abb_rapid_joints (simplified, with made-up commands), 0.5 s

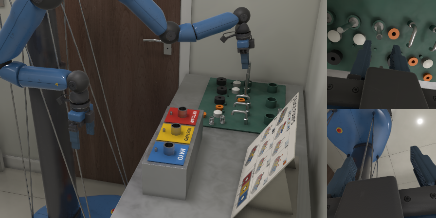R joints -1 -47 140 0 -93 1, 162 -214 92, 0 0 -100, -1 -100 0, 94. L joints 28 36 72 4 -99 -21, 608 479 179, 17 1 -99, 10 -99 1, 34. Torso joints 786. Base. Camera 892 -1373 925, -30 83 -47, 94 35 1
T_ROB_R: MoveAbsJ [-1.0,-46.5,139.9,-0.1,-93.3,1.2], v10, fine, tool0;
T_ROB_R: g_MoveTo 94.0;
T_ROB_L: MoveAbsJ [28.0,35.7,72.3,4.1,-99.1,-21.3], v10, fine, tool0;
T_ROB_L: g_MoveTo 34.5;
Set_torso [785.9];
Set_base [0.0,0.0,0.0];

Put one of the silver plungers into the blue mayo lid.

T_ROB_R: MoveAbsJ [-1.3,-46.4,139.9,-0.2,-93.4,1.6], v10, fine, tool0;
T_ROB_L: MoveAbsJ [28.2,36.3,68.9,3.9,-96.2,-21.6], v30, fine, tool0;
